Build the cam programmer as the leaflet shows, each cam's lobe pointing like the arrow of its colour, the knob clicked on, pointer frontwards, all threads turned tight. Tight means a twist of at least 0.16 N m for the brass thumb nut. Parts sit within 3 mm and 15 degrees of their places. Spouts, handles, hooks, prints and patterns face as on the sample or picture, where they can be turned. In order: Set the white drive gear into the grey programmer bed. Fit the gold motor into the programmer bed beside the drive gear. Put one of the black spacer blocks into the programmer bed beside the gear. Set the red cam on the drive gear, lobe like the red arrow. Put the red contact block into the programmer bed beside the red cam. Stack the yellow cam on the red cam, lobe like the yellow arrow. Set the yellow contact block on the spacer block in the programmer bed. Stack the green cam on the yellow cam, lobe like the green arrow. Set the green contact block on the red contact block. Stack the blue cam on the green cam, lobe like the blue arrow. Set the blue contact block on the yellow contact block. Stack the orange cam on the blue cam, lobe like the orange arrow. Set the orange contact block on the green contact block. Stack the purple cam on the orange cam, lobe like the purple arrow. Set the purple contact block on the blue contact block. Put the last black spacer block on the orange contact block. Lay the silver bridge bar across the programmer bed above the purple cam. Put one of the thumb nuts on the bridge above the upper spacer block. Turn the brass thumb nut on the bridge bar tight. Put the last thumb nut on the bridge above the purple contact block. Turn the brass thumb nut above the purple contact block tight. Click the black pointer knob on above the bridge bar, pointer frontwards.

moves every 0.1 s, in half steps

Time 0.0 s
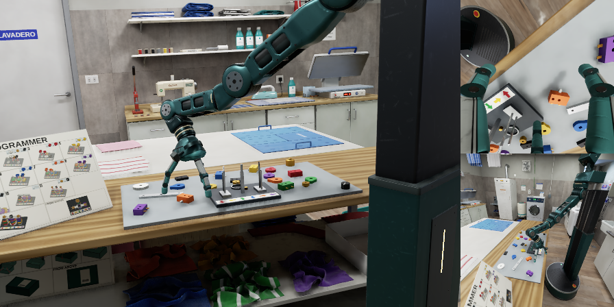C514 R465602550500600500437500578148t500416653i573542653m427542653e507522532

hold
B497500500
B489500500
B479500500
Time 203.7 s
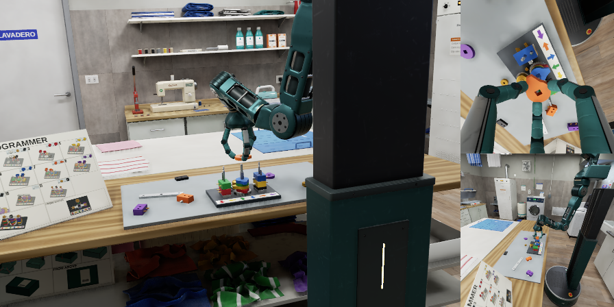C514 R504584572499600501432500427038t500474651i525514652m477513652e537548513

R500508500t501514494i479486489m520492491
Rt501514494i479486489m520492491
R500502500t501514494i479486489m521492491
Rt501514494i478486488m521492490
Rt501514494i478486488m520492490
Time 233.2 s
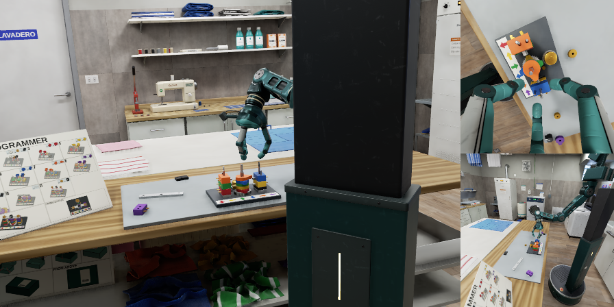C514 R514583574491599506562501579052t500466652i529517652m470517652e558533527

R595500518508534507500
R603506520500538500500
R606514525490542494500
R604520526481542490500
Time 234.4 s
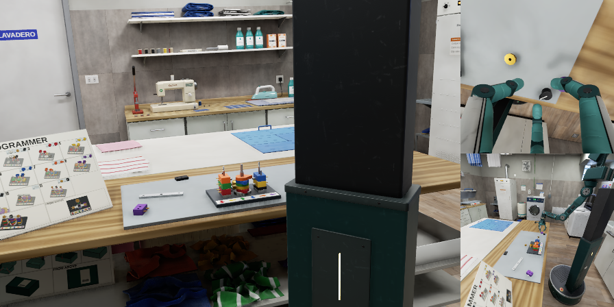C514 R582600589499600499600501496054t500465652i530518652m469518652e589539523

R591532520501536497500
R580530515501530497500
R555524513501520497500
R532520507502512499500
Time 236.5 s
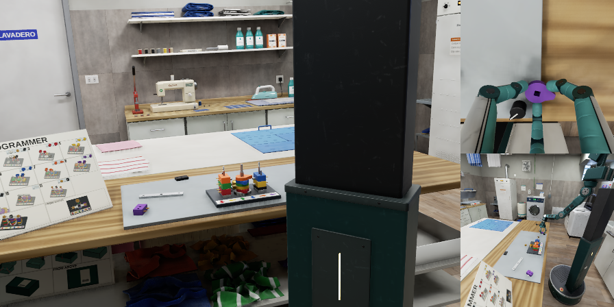C514 R598616592500600500597500475038t500474652i523513652m475514652e598535528

R500486500t500518492i478487488m524486488
R498470501t500516493i479488489m522487489
R492450514500498500500t500515494i481489490m521488490
R485436527500496500500i481489491
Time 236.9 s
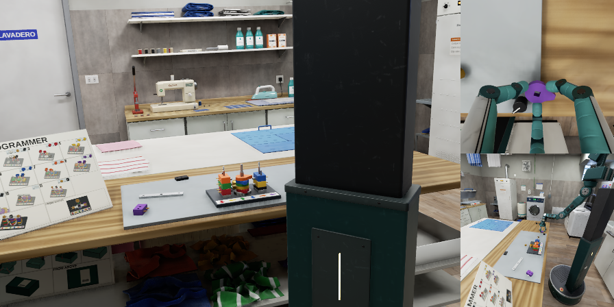C514 R597610593500600500597500475037t500474651i522513651m476514652e597536527

R477430545500492500500m520488490
R471428558498490501500t500514494i482489491
R467426564498492501500m519488491
R466428565500492500500
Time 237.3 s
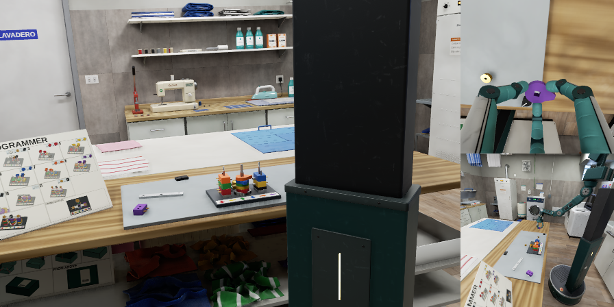C514 R591594605500600500598500481037t500474651i522513651m475514652e595528537

R468434557500492500500
R474444547500494500500
R481460536501496502500
R489474525
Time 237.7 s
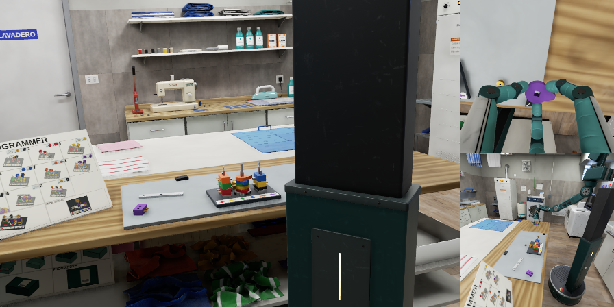C514 R585582615500600500599500486037t500474651i522513651m475514652e593516548

R495486512500498500500
hold
R500500500
hold
hold
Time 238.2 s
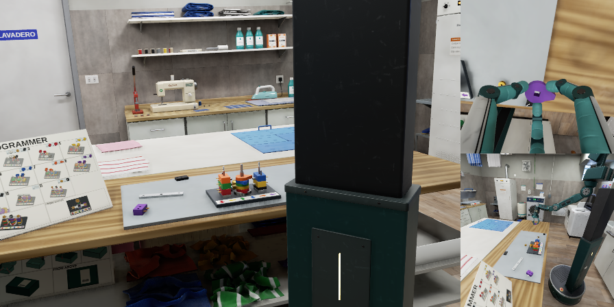C514 R584580617500600500599500487037t500474651i522513651m475514652e593514550

B493500502
B482500507
B469500512
B458499517
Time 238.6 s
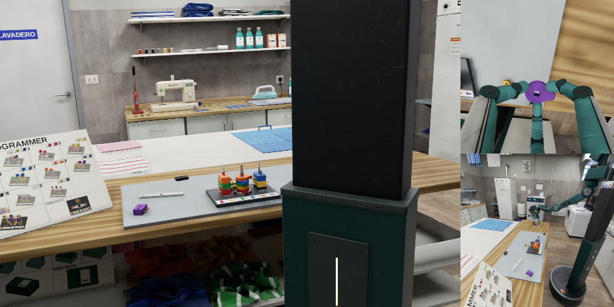C514 R579581612499600499599500489037t500474651i522513651m475514652e587514544

B449499520
B443499522
B439499523
B437499524
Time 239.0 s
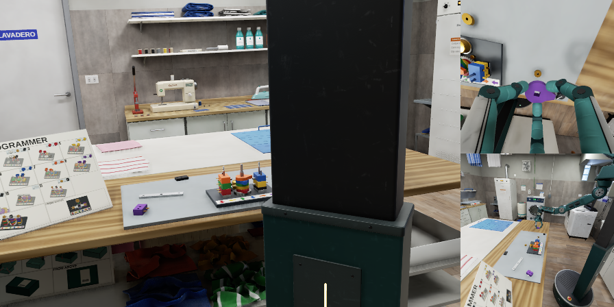C514 R554580591500600500600500495037t500474651i522513651m475514652e568514525

B439499523
B443499522
B450499520
B458499516
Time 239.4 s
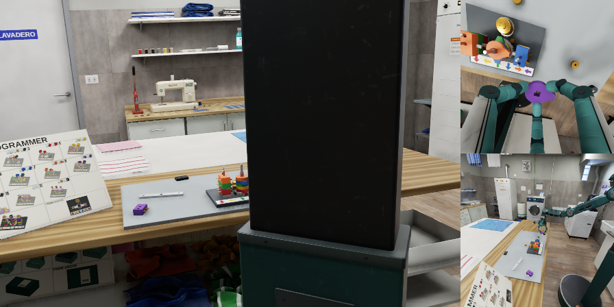C514 R532580568500600500600500502037t500474651i522513651m475514652e550514503

B470499511
B482500506
B494500503
B503500509
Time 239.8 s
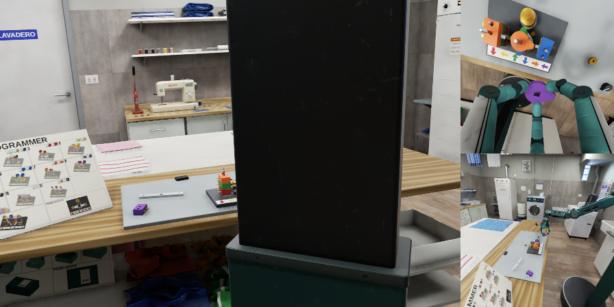C514 R524580559500600500600500504037t500474651i522513651m475514652e544514495

B510500521
R499502503i483489491m519488490 B514500536
R496500500i483489491m519488490 B518500548
Ri482489491m519487490 B521501558
